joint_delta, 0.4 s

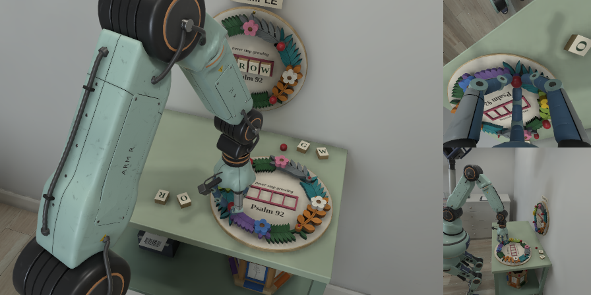R joints 19 20 123 6 28 -54, 356 -133 47, 0 0 -100, 87 50 0, 18, tips 0 -18 147, 15 8 146, -14 8 146. Torso joints 231. Base. Camera -280 -272 812, 72 19 -67, 29 -96 4

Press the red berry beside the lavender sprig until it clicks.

R501491499498510501496t500503499i498499500m502499500 B500500500
